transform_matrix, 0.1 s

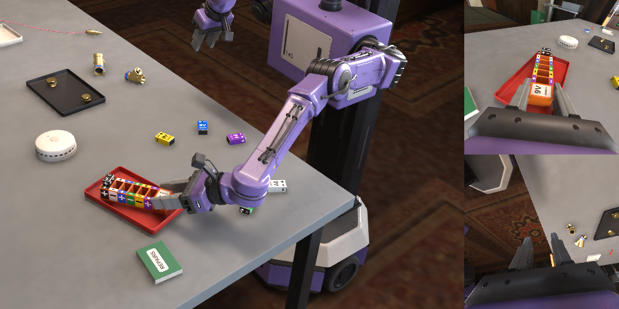R 419 -112 173, 0 -45 -89, 100 -2 1, 38. L 766 253 40, 57 -72 -39, -79 -62 -1, 44. Camera 1221 1063 853, -50 -63 -60, -81 59 6
right matrix: 0.026 1.000 -0.001 0.419 0.894 -0.023 -0.447 -0.112 -0.447 0.011 -0.894 0.173; gripper: 0.038
left matrix: 0.237 -0.785 0.572 0.766 -0.314 -0.619 -0.720 0.253 0.919 -0.009 -0.394 0.040; gripper: 0.044

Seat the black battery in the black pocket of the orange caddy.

right matrix: 0.026 1.000 -0.001 0.419 0.894 -0.023 -0.448 -0.112 -0.447 0.011 -0.894 0.173
left matrix: 0.237 -0.785 0.572 0.767 -0.314 -0.619 -0.720 0.253 0.919 -0.009 -0.394 0.040; gripper: 0.059
